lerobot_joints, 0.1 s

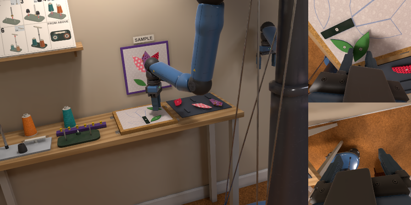R joints 19 28 80 0 -108 -19, 567 -380 141, 0 0 -100, 0 -100 0, 94. L joints 22 6 99 0 -104 34, 442 363 68, 0 0 -100, 84 -55 1, 33. Torso joints 742. Base. Camera -919 711 614, 91 -22 -35, -28 -96 -10
{"right_j1.pos": 18.7, "right_j2.pos": 27.6, "right_j3.pos": 80.3, "right_j4.pos": 0.0, "right_j5.pos": -107.9, "right_j6.pos": -18.7, "right_grip.pos": 100, "left_j1.pos": 22.4, "left_j2.pos": 5.7, "left_j3.pos": 98.5, "left_j4.pos": 0.3, "left_j5.pos": -104.1, "left_j6.pos": 34.4, "left_grip.pos": 36, "t1.pos": 742.4, "forward.pos": 0.0, "left.pos": 0.0, "turn_left.pos": 0.0}

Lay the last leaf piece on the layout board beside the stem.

{"right_j1.pos": 18.6, "right_j2.pos": 27.6, "right_j3.pos": 80.3, "right_j4.pos": 0.0, "right_j5.pos": -107.9, "right_j6.pos": -18.7, "right_grip.pos": 100, "left_j1.pos": 29.8, "left_j2.pos": 6.1, "left_j3.pos": 97.9, "left_j4.pos": 0.3, "left_j5.pos": -104.0, "left_j6.pos": 32.5, "left_grip.pos": 31, "t1.pos": 742.4, "forward.pos": 0.0, "left.pos": 0.0, "turn_left.pos": 0.0}
